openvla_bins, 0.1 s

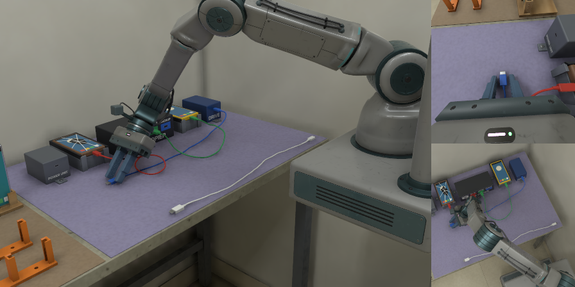R -252 82 1172, -42 89 -18, -76 -24 61, 27. Camera 537, -2 -92 -38

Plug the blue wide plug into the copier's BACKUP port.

128 128 128 128 128 128 0
